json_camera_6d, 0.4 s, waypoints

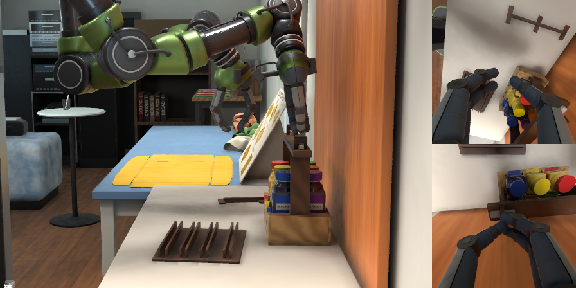R 172 -37 1398, 15 98 15, 1 -15 99, 0, tips 0 -2 143, 12 3 145, -12 3 145. L 41 -45 1634, 0 99 15, 97 -4 25, 18, tips 0 18 145, 12 -17 147, -12 -17 146. Base. Camera 425, 0 -99 -15
{"right": {"position": [0.172, -0.037, 1.398], "rotation": [-0.989, 0.145, 0.034, 0.012, -0.154, 0.988], "gripper": 0.000, "thumb": [0.000, -0.002, 0.143], "index": [0.012, 0.003, 0.145], "middle": [-0.012, 0.003, 0.145]}, "left": {"position": [0.041, -0.045, 1.634], "rotation": [-0.255, -0.142, 0.956, 0.967, -0.043, 0.252], "gripper": 0.018, "thumb": [0.000, 0.018, 0.145], "index": [0.012, -0.017, 0.147], "middle": [-0.012, -0.017, 0.146]}, "base": [0.000, 0.000, 0.000]}

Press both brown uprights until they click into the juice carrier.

{"right": {"position": [0.172, -0.028, 1.399], "rotation": [-0.989, 0.145, 0.034, 0.011, -0.153, 0.988], "gripper": 0.000, "thumb": [0.000, -0.004, 0.144], "index": [0.012, 0.004, 0.146], "middle": [-0.012, 0.004, 0.146]}, "left": {"position": [0.042, -0.045, 1.634], "rotation": [-0.255, -0.142, 0.956, 0.967, -0.043, 0.252], "gripper": 0.017, "thumb": [0.000, 0.018, 0.145], "index": [0.012, -0.017, 0.147], "middle": [-0.012, -0.016, 0.146]}, "base": [0.000, 0.000, 0.000]}
